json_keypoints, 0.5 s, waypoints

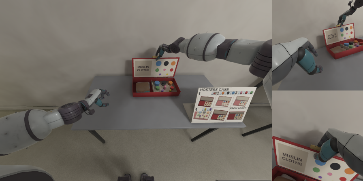R 952 -200 299, 20 36 -91, 98 0 22, 9, tips 21 37 153, 23 80 155, 9 54 93. L 523 211 198, 35 -40 -84, -93 -2 -38, 30, tips 21 -23 153, 22 -93 155, 9 -54 93. Base. Head 0 48. Camera 127 0 732, 67 0 -74, 0 -100 0
{"right": {"points": [928.0, -242.9, 408.2, 937.8, -200.1, 295.6, 966.6, -200.1, 301.9], "thumb": [21.2, 37.2, 153.3], "index": [23.1, 80.1, 155.2], "middle": [9.0, 54.0, 92.7]}, "left": {"points": [480.8, 259.1, 298.9, 500.0, 210.1, 188.3, 546.1, 211.0, 207.0], "thumb": [21.2, -23.3, 152.9], "index": [21.7, -92.9, 154.6], "middle": [8.9, -54.0, 92.6]}, "base": [0.0, 0.0, 0.000], "head": [0.000, 0.837]}

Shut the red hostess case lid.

{"right": {"points": [864.2, -236.0, 409.7, 887.6, -200.1, 296.6, 915.2, -200.1, 306.1], "thumb": [21.2, 37.1, 153.8], "index": [23.2, 78.0, 155.1], "middle": [8.9, 54.4, 92.7]}, "left": {"points": [481.9, 258.3, 300.1, 499.8, 210.3, 188.8, 546.1, 211.0, 207.0], "thumb": [21.4, -23.4, 152.9], "index": [22.0, -92.6, 154.6], "middle": [8.9, -54.3, 92.1]}, "base": [0.1, -0.2, 0.000], "head": [0.002, 0.836]}
